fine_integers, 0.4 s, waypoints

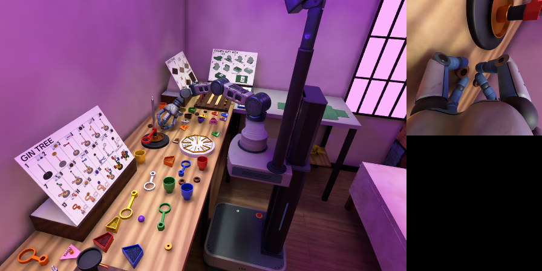R 660 -197 37, 45 54 -71, 86 -7 50, 27, tips 0 -31 156, 17 0 150, 0 15 150, -32 0 156. Base. Camera 90 1104 802, 18 -84 -51, -97 -24 4
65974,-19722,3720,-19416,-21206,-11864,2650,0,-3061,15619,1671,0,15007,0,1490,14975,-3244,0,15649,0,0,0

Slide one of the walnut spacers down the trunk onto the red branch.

65656,-19000,10292,-19601,-21150,-11898,4079,0,-3044,15649,3165,0,15632,0,3024,15609,-3159,0,15607,-14,0,0
